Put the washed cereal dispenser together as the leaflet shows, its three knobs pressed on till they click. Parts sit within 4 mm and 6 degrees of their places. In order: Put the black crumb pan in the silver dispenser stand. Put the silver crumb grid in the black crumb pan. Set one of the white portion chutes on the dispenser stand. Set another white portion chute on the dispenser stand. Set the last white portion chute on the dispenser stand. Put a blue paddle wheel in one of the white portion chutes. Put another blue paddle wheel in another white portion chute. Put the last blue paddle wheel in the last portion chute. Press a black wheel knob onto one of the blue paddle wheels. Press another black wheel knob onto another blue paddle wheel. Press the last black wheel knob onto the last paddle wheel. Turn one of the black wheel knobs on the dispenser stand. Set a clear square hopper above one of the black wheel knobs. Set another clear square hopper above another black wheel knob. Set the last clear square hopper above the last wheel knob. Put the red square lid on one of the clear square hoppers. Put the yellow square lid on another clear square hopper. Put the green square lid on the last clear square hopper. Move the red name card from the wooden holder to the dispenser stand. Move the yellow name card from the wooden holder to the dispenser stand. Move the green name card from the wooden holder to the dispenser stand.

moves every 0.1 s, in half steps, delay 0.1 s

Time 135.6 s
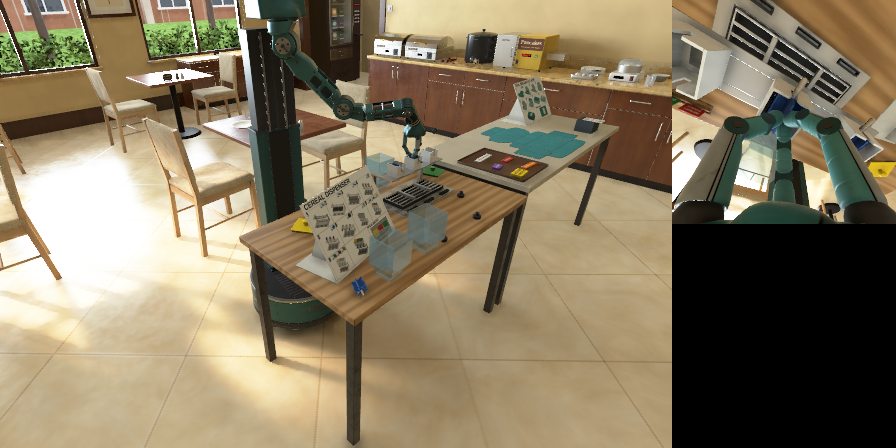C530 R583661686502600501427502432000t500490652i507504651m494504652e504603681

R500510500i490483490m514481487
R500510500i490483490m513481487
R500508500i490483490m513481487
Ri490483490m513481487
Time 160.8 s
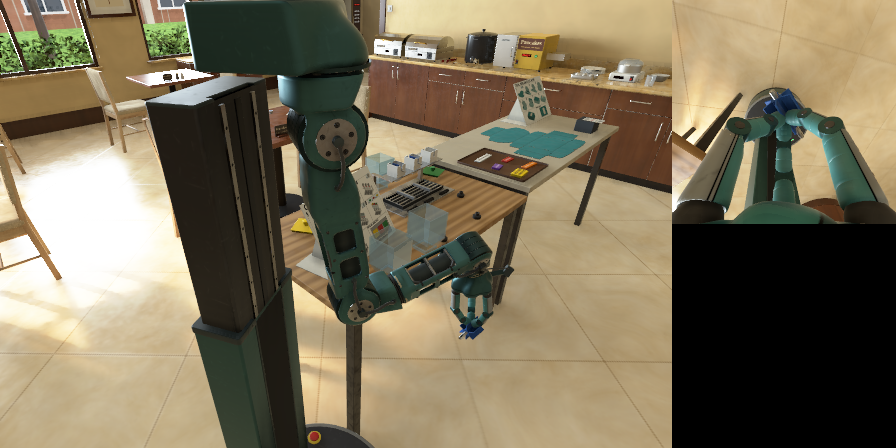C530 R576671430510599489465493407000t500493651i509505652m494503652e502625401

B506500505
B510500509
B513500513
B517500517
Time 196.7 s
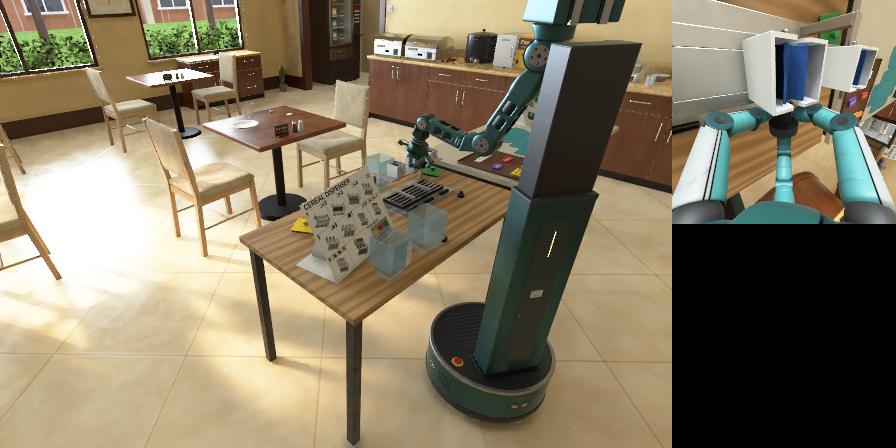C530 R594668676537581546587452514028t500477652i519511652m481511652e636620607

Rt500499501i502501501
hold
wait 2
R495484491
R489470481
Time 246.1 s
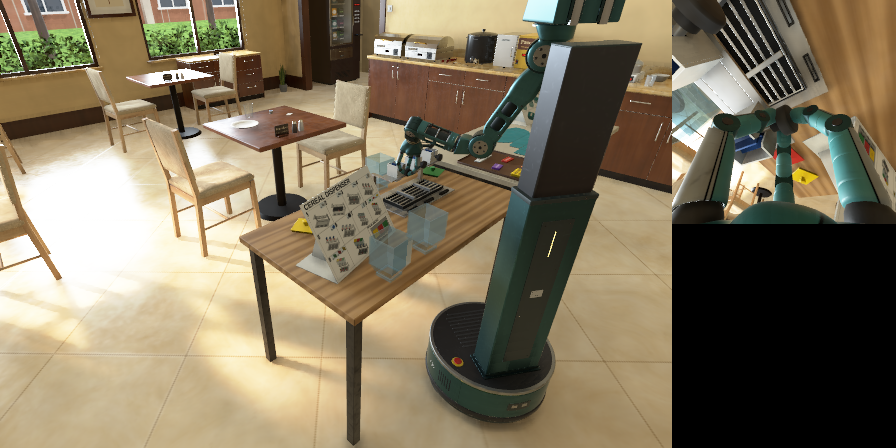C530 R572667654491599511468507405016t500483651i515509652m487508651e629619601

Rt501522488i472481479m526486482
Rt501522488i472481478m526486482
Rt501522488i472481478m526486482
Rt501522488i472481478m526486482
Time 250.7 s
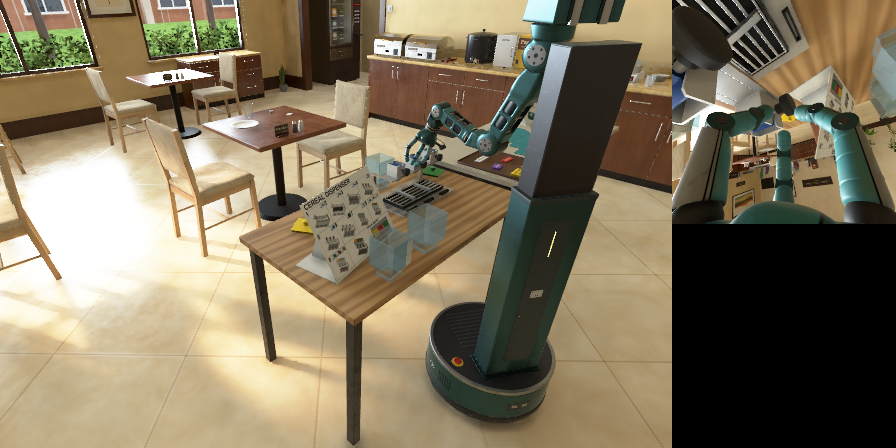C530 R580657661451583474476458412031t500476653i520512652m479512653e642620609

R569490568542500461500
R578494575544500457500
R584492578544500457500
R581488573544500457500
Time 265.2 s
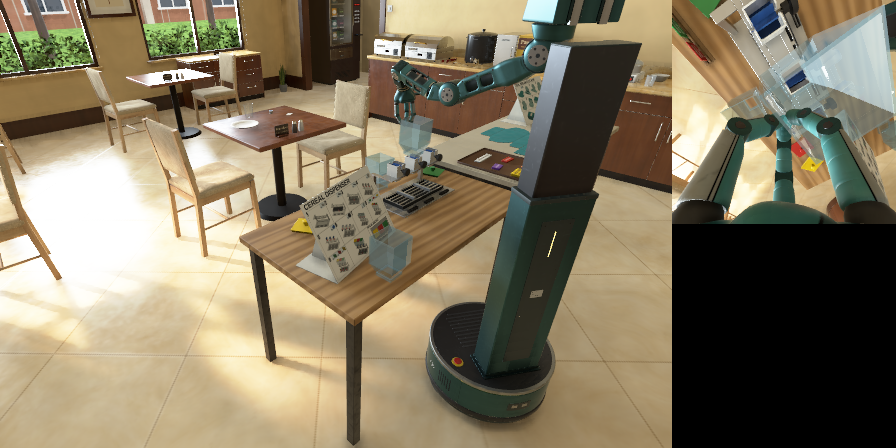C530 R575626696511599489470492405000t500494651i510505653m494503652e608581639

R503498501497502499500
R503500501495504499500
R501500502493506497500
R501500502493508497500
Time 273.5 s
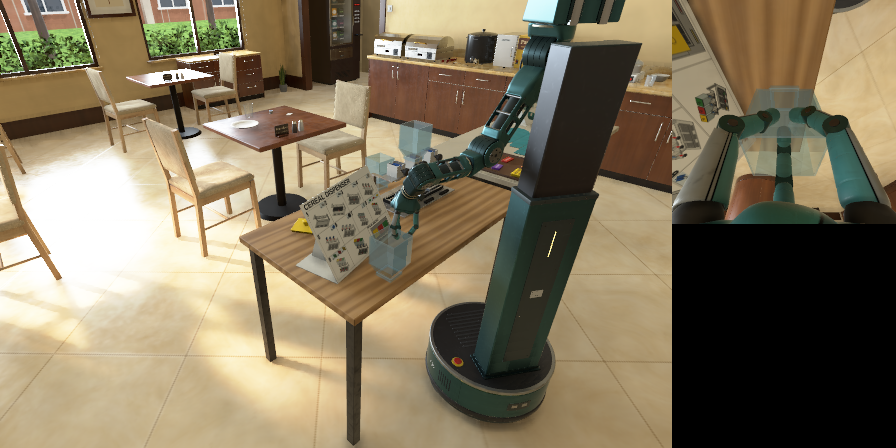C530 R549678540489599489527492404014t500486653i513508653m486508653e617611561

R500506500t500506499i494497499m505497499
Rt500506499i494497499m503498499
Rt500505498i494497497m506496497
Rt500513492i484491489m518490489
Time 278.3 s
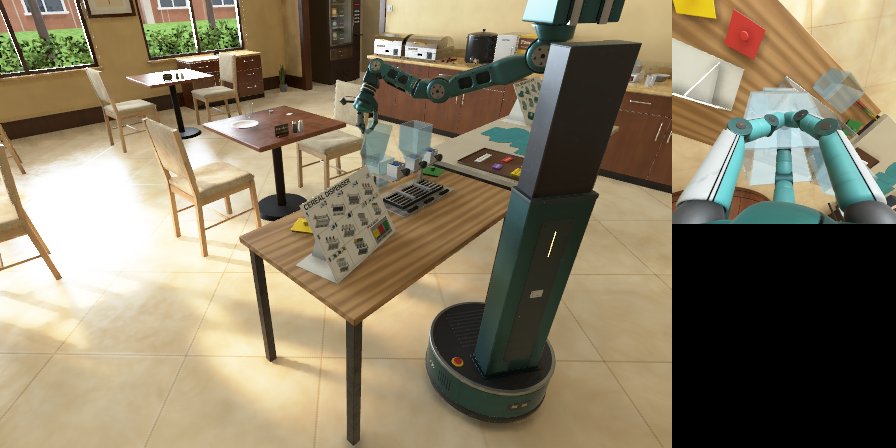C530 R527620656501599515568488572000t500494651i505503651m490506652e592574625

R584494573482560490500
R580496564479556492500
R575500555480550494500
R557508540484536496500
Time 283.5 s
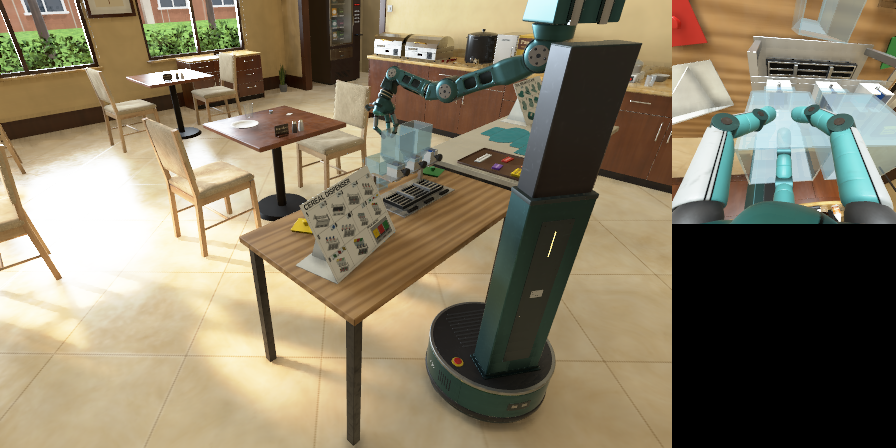C530 R552632675519598492594484529023t500480653i517510652m483510653e605577638

R500464500t500494500i505503501m495503500
R500448500i505503500
R503440501
R510442505500502500500
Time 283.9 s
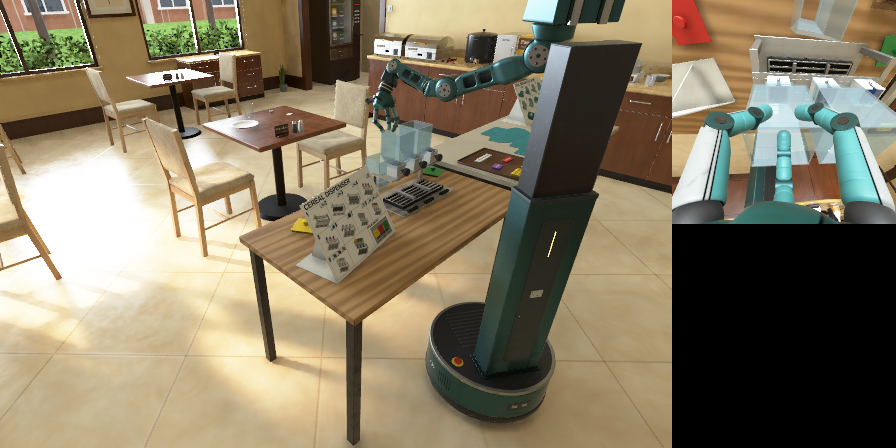C530 R552623675519598493594484529033t500475653i521512653m479512653e604576639

R524450516501504502500
R550466537501510502500
R579482558503516501500
R598492569504518502500
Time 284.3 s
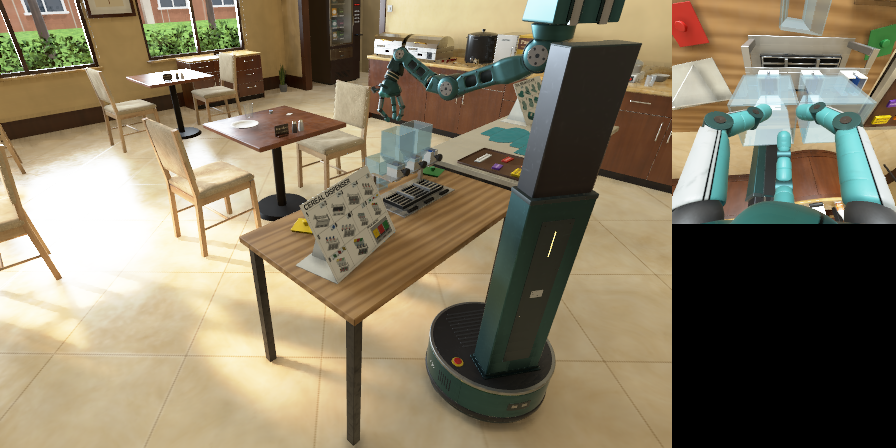C530 R560614681517598493596485523034t500474653i522513652m478513653e607576642

R606500576505520504500
R611504576505520504500
R614506569505520504500
R616512556502522503500
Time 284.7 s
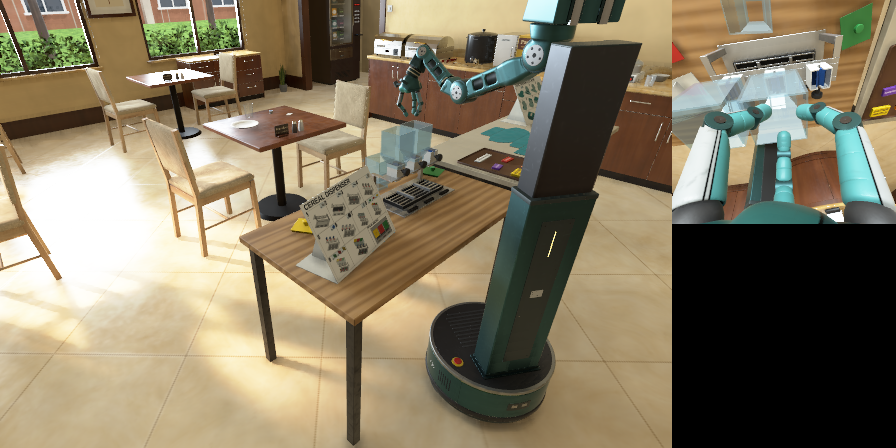C530 R584614697512599494599488508035t500474653i522513652m478513653e621582649

R617520539504522502500
R608536509504518502500
R597552479505516501500
R586570453506514499500
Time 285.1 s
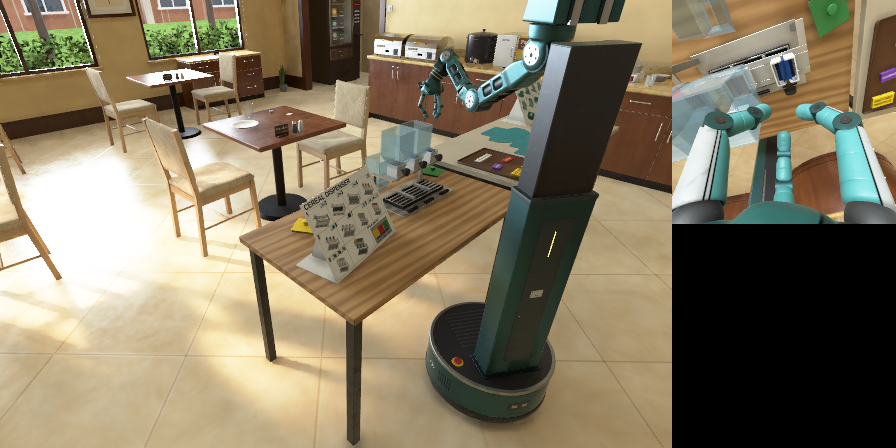C530 R608620703508600495599491493035t500474653i522513652m478513653e637591650

R575582434505512497500
R563590427505512497500
R556594427505510497500
R554590430505510497500
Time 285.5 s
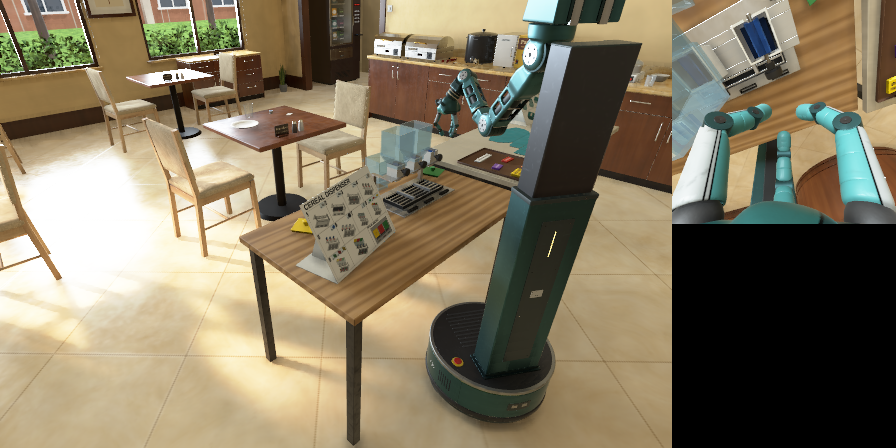C530 R624639688509600499598491483035t500474653i522513652m478513653e648610633

R547580439503508498500
R536558459502506499500
R524536478502506499500
R514518492
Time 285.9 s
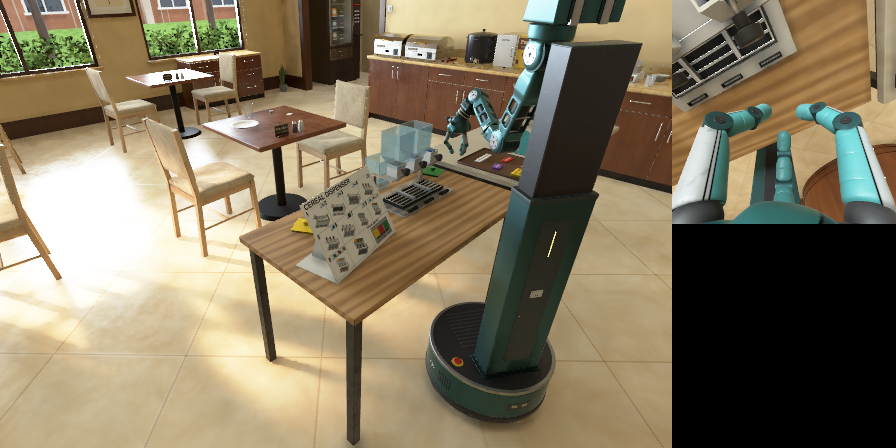C530 R634654677510599502597490477035t500474653i522513652m478513653e655621613

hold
hold
hold
hold
B498500498
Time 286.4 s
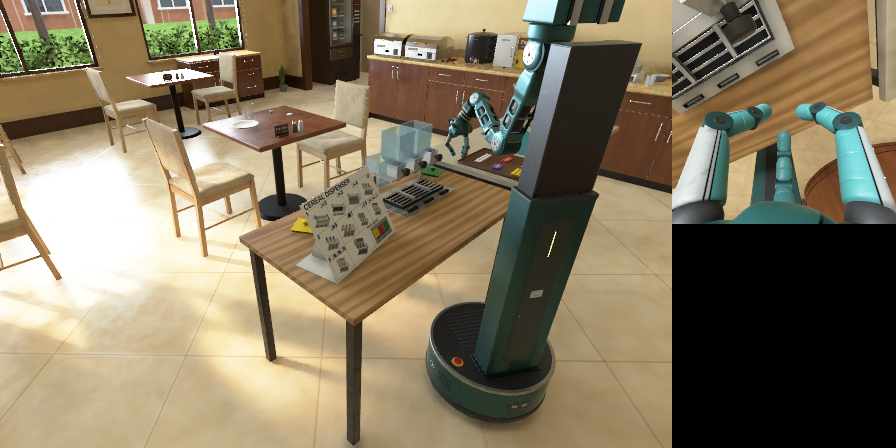C530 R635655676511599502597490476035t500474653i522513652m478513653e656622611

B494500495
B490500491
B486500487
B482500484
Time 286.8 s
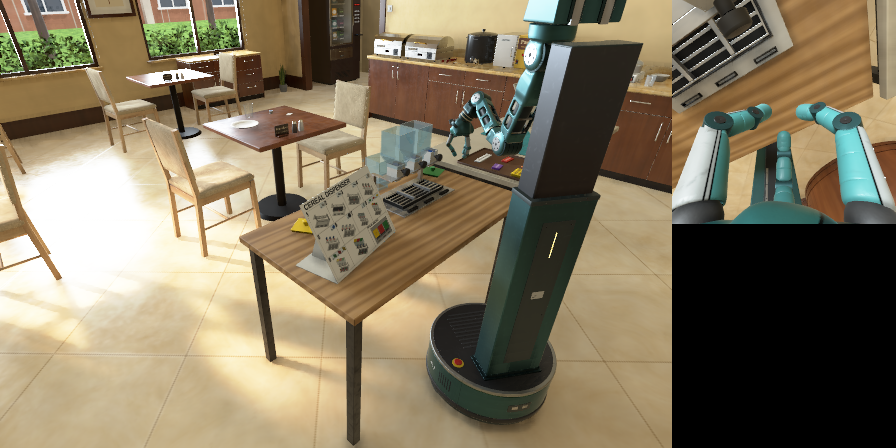C530 R636655675511599501596490475035t500474653i522513652m478513653e656622609

B479500481
B475501477
B471501473
R502498499 B467501472
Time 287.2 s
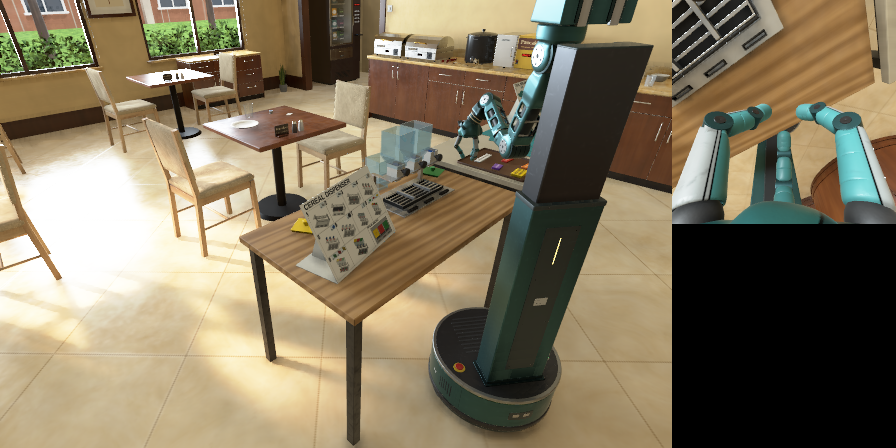C530 R644655667511599501595490469035t500474653i522513652m478513653e660622600

B463501469
B460501465
B457502462
B454502459
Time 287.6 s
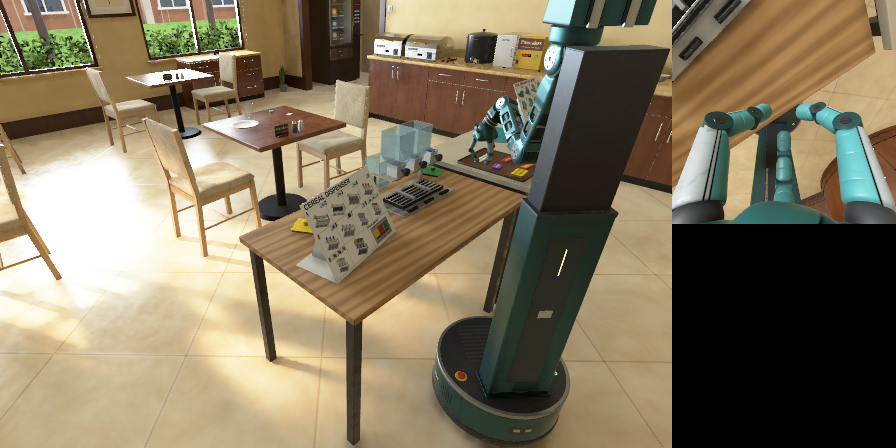C530 R656655652511599500591490460035t500474653i522513652m478513653e666622584

B450502457
B447502455
B445503452
B442503449
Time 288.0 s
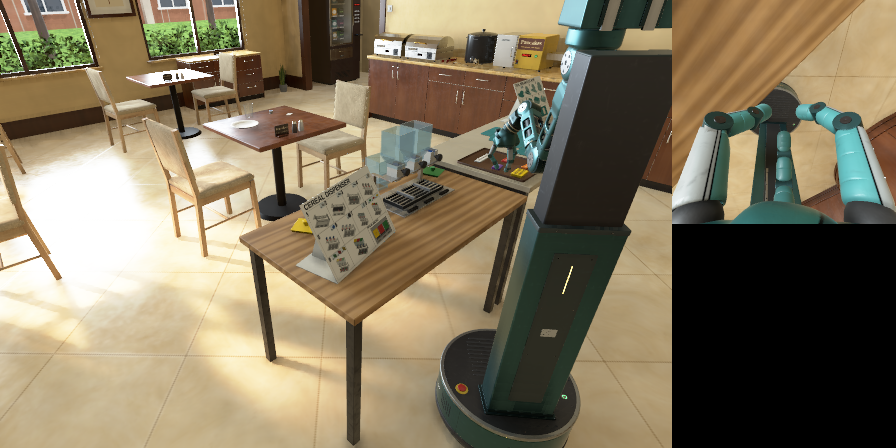C530 R671655631511599498585490448035t500474653i522513652m478513653e671622562

B439503448
R500500500 B437503446
B436504444
B434504442
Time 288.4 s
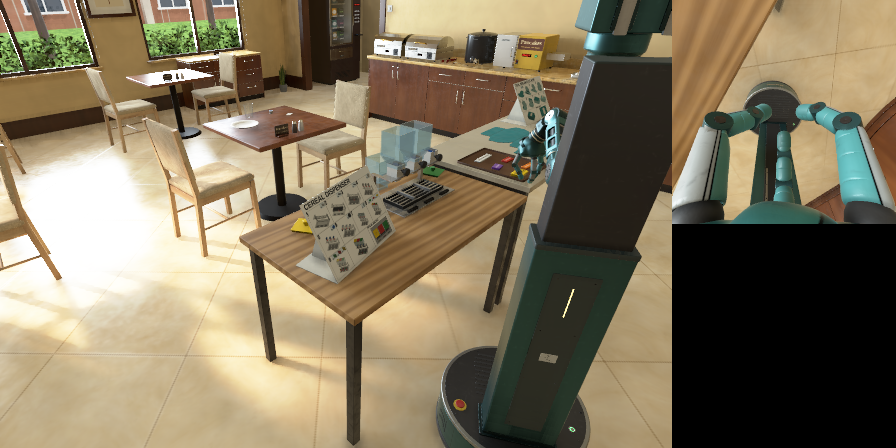C530 R684655602510599497575490435035t500474653i522513652m478513653e673622534

B432504441
B430504440
B429504439
B428504438
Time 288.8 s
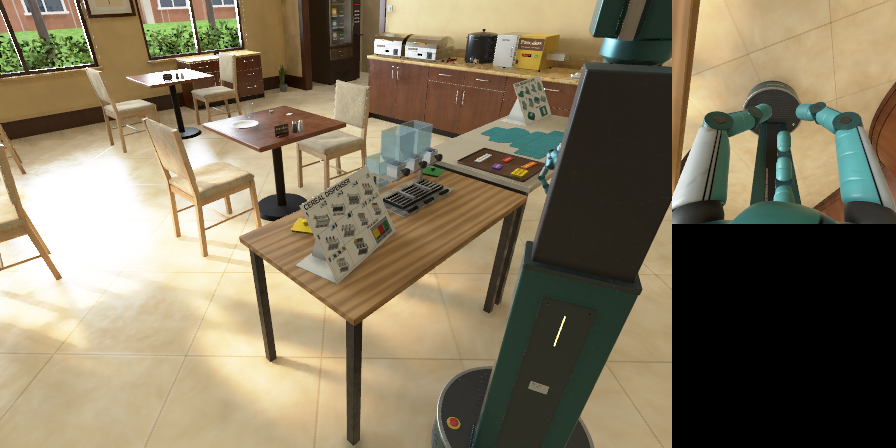C530 R693655568509599495562490422035t500474653i522513652m478513653e670622503

R497500499 B427505436
B426505435
B426505436
B425505437
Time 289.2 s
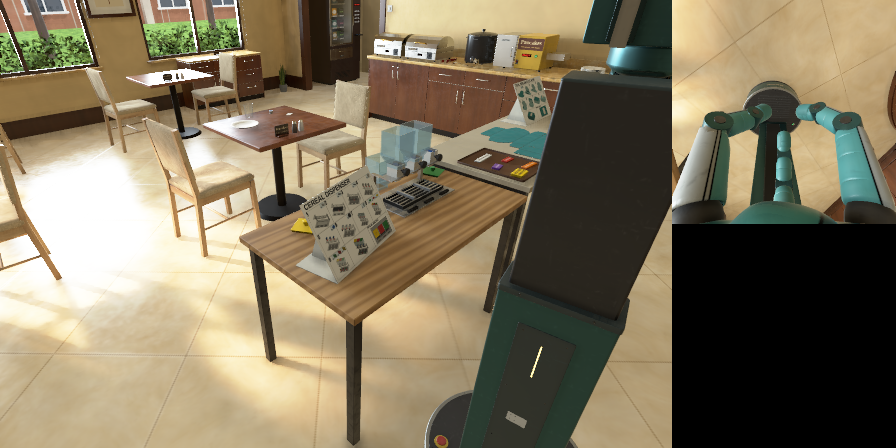C530 R696655529508599493545490411035t500474653i522513652m478513653e660622471

B425505436
B426505436
B427505437
B427505438
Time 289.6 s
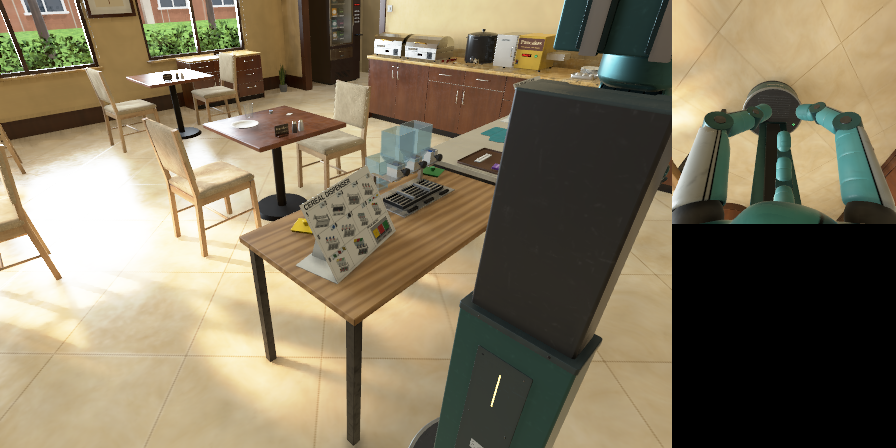C530 R690655490507599492526490404035t500474653i522513652m478513653e643622440

B428505438
B429505439
B430504441
B432504443
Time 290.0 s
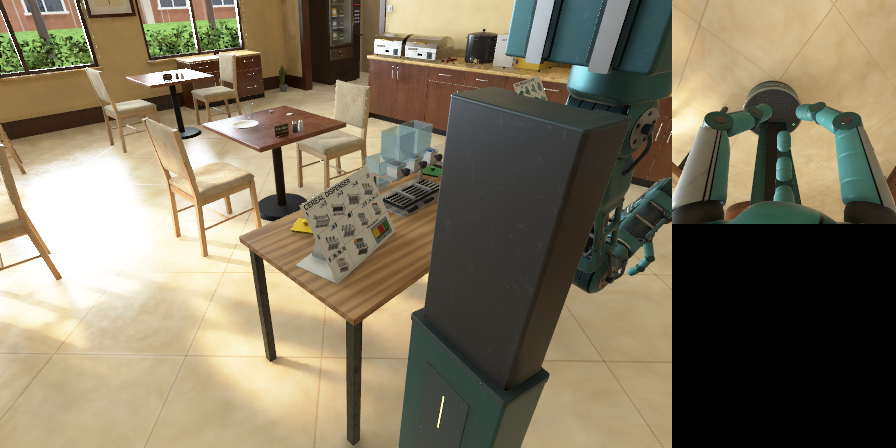C530 R677655454505599491507490401035t500474653i522513652m478513653e622622414

B433504443
B435504445
B437504447
B440504450
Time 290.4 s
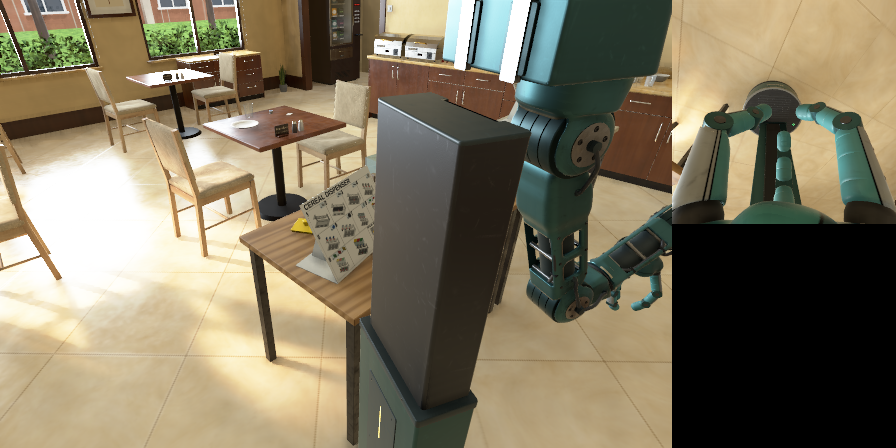C530 R659655423503599490488490401035t500474653i522513652m478513653e597622395

B443503453
B445503456
B447503457
B450502460
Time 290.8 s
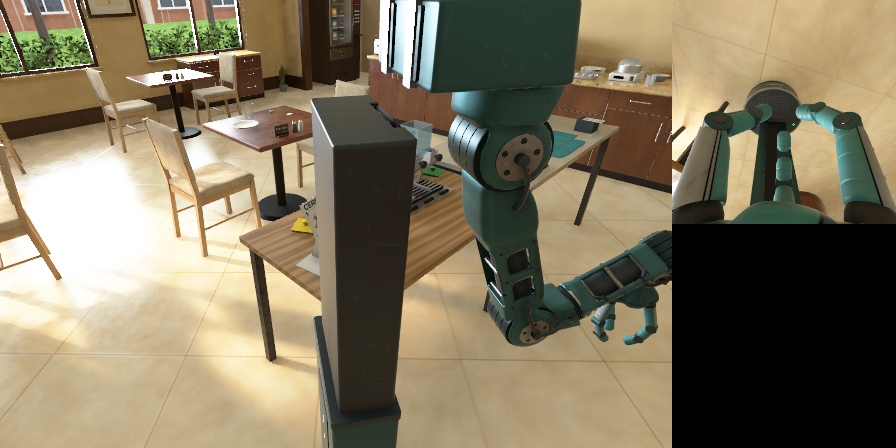C530 R639655400501599490473490404035t500474653i522513652m478513653e573622381

B454502464
R501500502 B457502466
B460501469
B463501473
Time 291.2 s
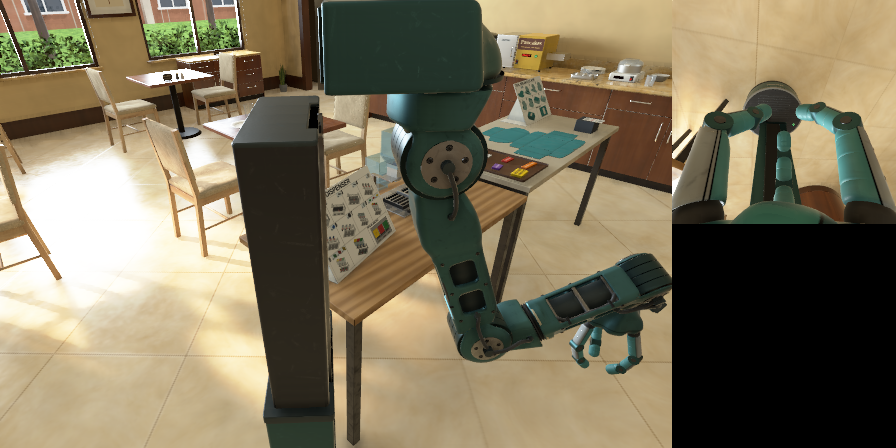C530 R620655383500599489460490409035t500474653i522513652m478513653e553622374

B467501475
B471501478
B474500481
B478500485
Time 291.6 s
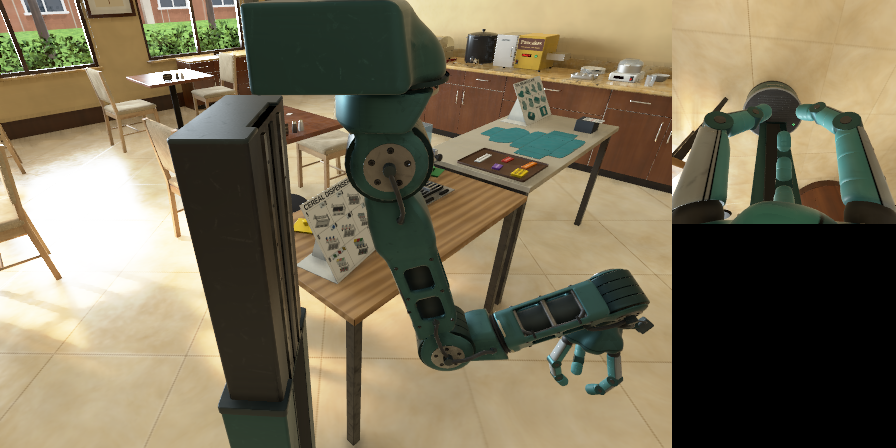C530 R606655373499599489452490413035t500474653i522513652m478513653e538622370

R502500503 B482500487
B486500489
B490500491
R502502499 B494500494
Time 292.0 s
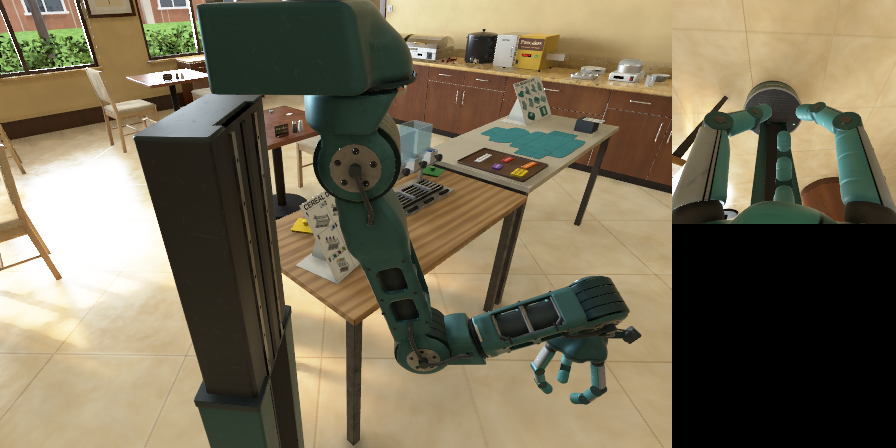C530 R597655370499599489448490415035t500474653i522513652m478513653e529622369

hold
B498500496
B495500494
B491500492
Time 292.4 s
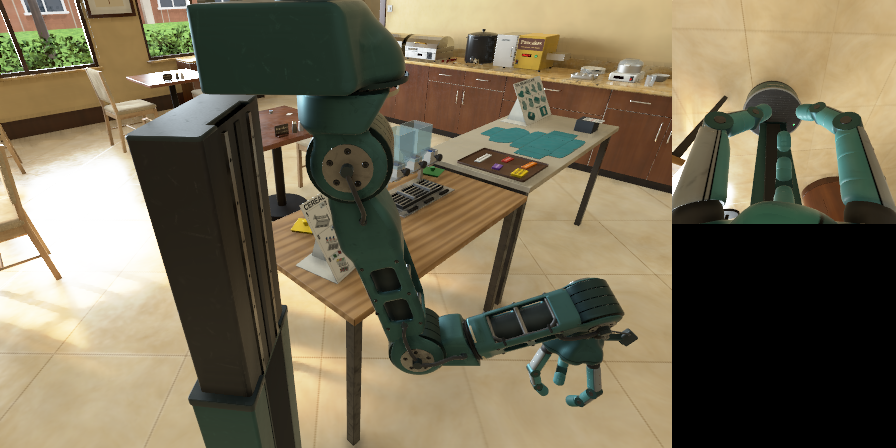C530 R596655369498599489448490415035t500474653i522513652m478513653e527622369

B487500491
B483500489
B479500487
B476500485
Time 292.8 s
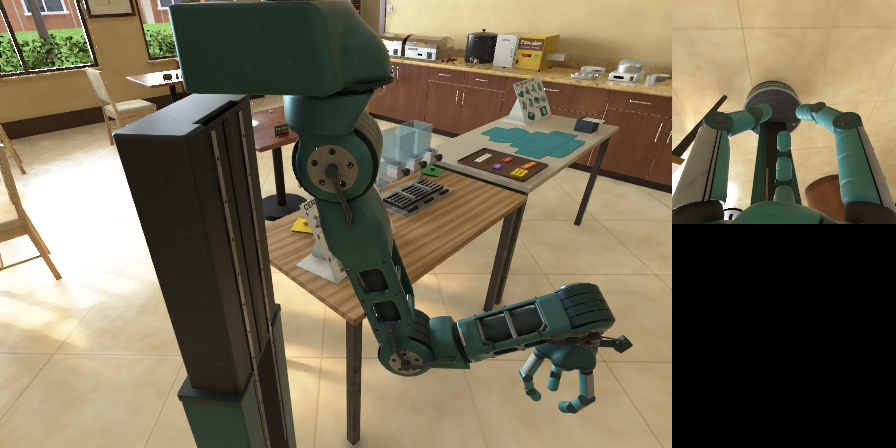C530 R590655366498599489445490417035t500474653i522513652m478513653e521622368

B472500483
B468500480
B465500477
B462501474
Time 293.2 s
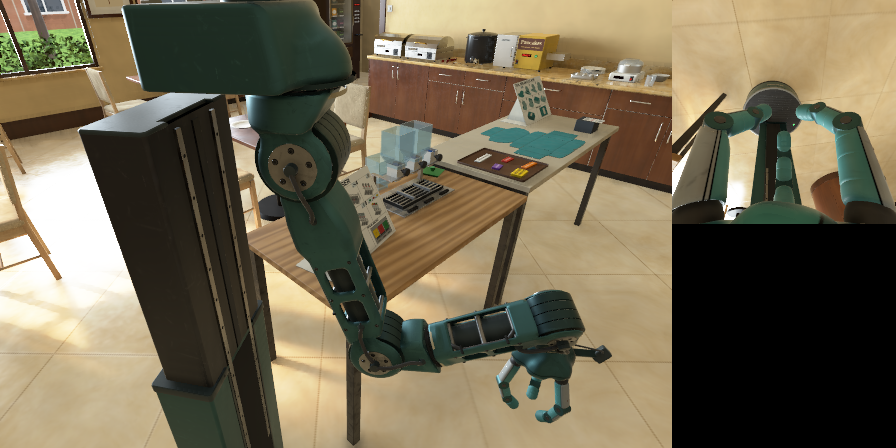C530 R577655362497599490440490420035t500474653i522513652m478513653e509622368

R497498499 B459501471
B456501470
B452501468
B449501465
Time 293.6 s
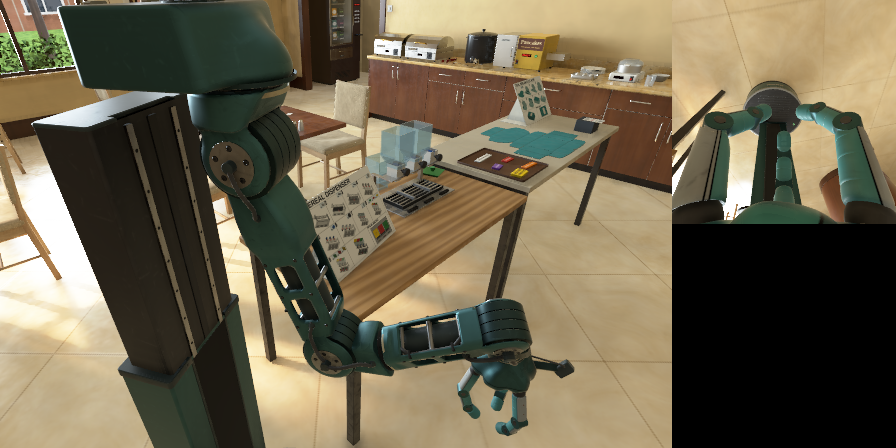C530 R558655356497599490434490426035t500474653i522513652m478513653e490622368

B447502463
B444502461
B442502461
B439502459
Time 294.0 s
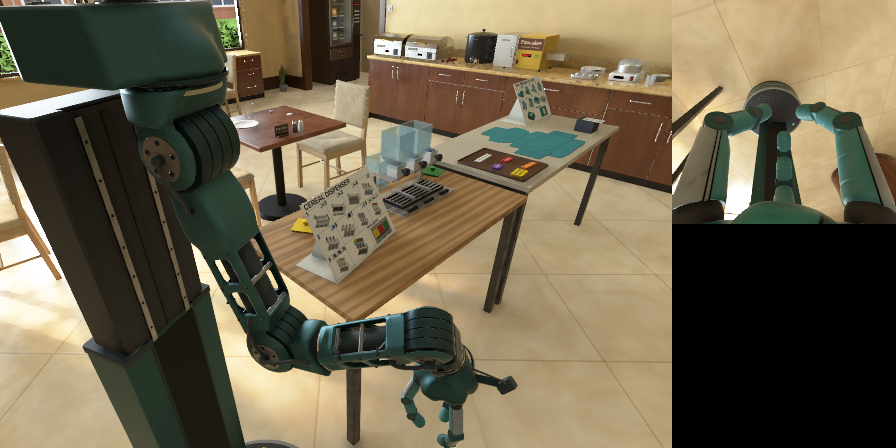C530 R532655352495599490426490434035t500474653i522513652m478513653e466622372

B437502457
B435503455
B434503454
B432503454
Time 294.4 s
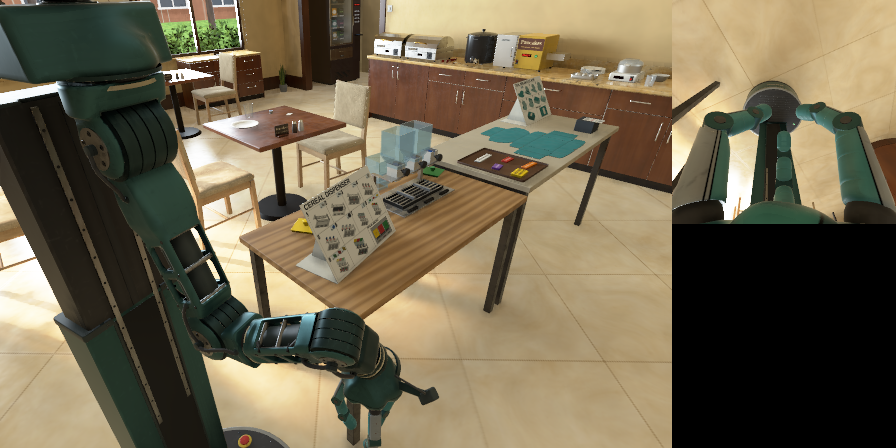C530 R501655351494599491418490444035t500474653i522513652m478513653e439622379

B430503453
B429503452
B428503452
R500500500 B427504450
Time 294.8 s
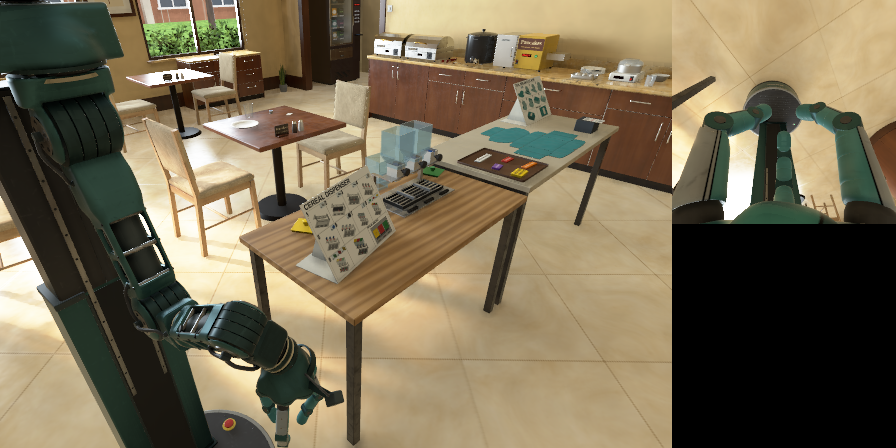C530 R467655355493599492410490457035t500474653i522513652m478513653e410622392

B426504449
B426504451
B426504451
B425504450
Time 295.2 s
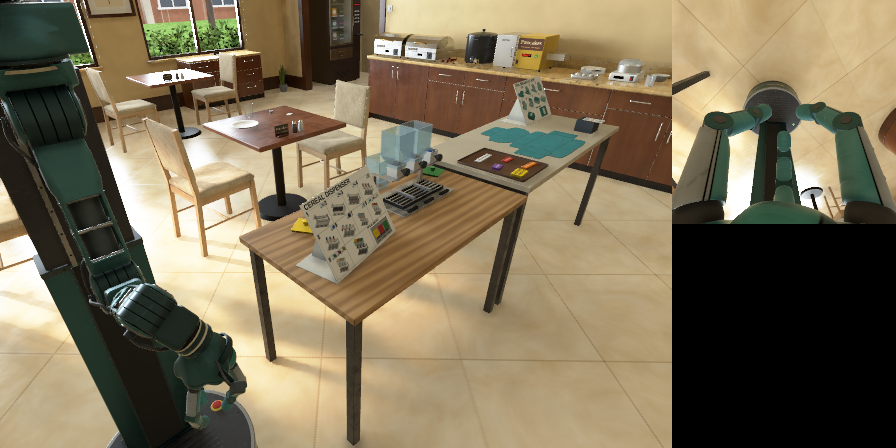C530 R432655364492599493405490471035t500474653i522513652m478513653e381622409

B425504451
B426504451
B427504451
B427504451
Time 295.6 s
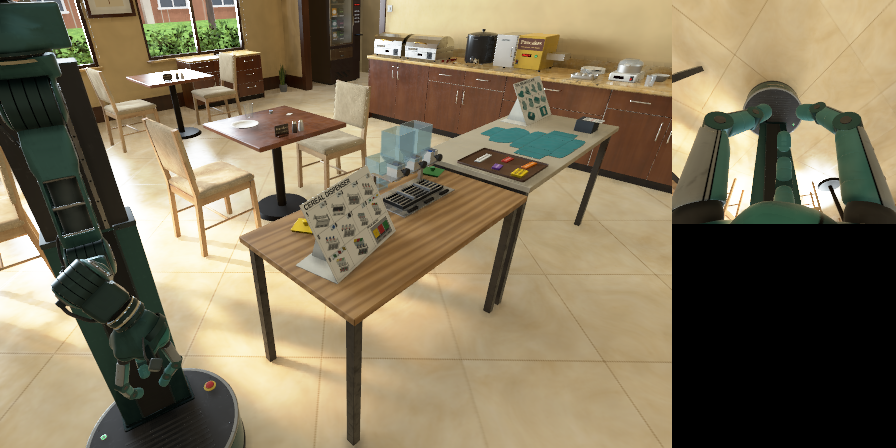C530 R398655379491599495401490487035t500474653i522513652m478513653e355622432

B428504452
B429503454
B430503455
B432503454
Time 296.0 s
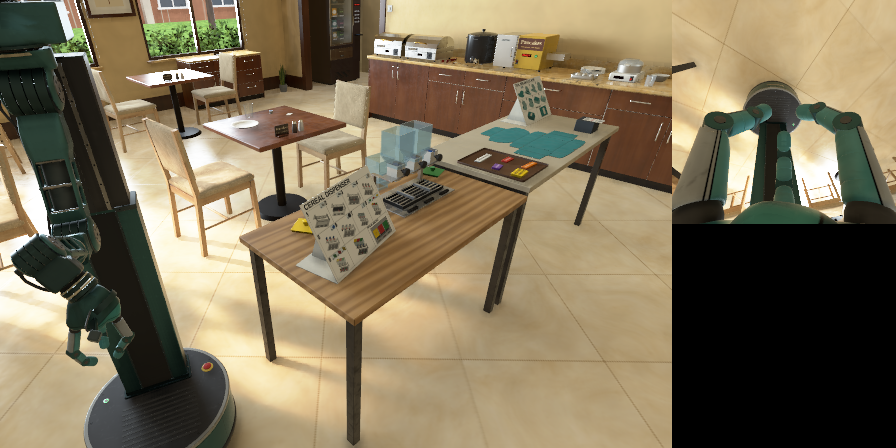C530 R368655398490599496400490502035t500474653i522513652m478513653e334622457

B433503455
B435503458
B437503459
R503500501 B440503461
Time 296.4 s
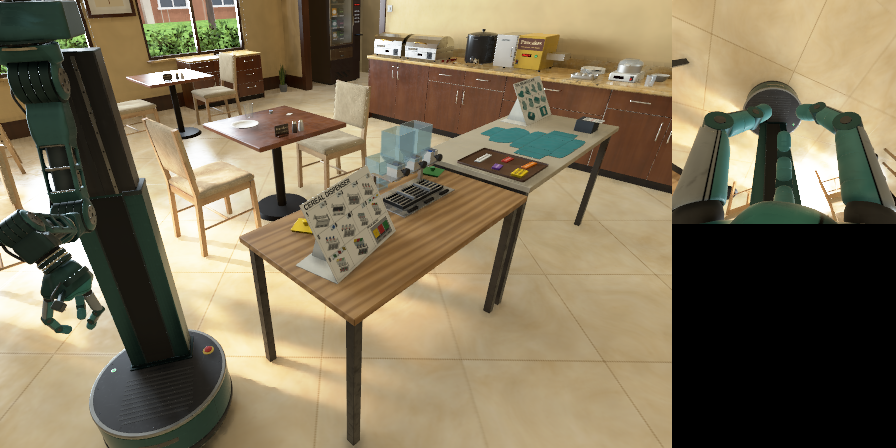C530 R343655420490599497402490516035t500474653i522513652m478513653e318622484

B442502463
B444502465
B446502465
B449502467
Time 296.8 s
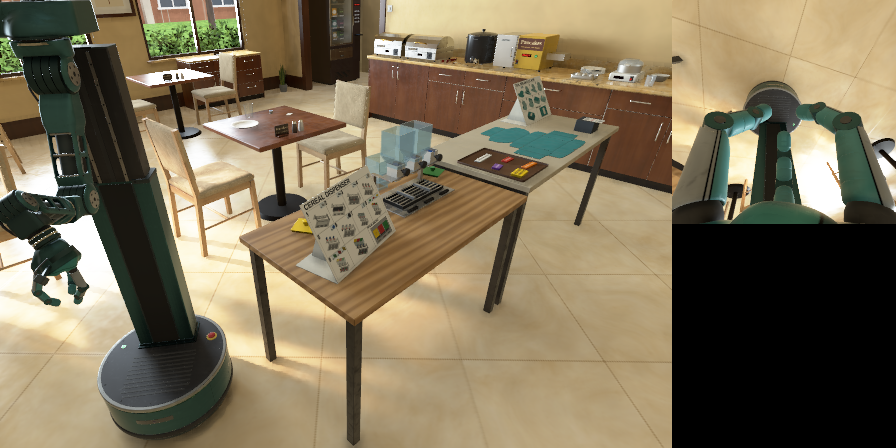C530 R325655442489599499405490528035t500474653i522513652m478513653e307622508

B452502470
B455501472
B459501475
B462501476
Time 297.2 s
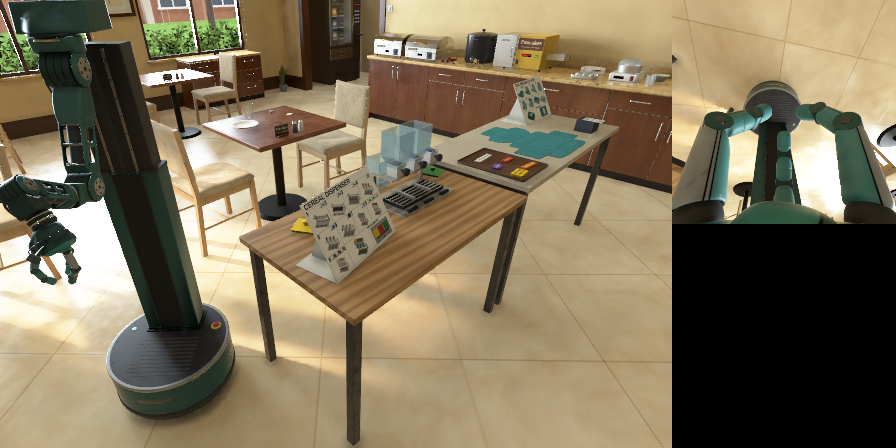C530 R311655462489599500408490538035t500474653i522513652m478513653e300622530

B465501478
B468501481
B472500483
R502500499 B475500486
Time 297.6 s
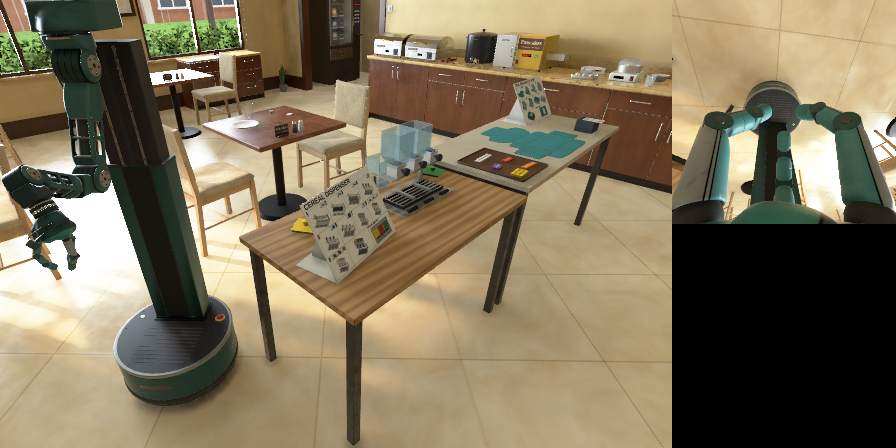C530 R303655477489599501411490545035t500474653i522513652m478513653e297622546

B479500487
B483500489
B487500491
B490500493
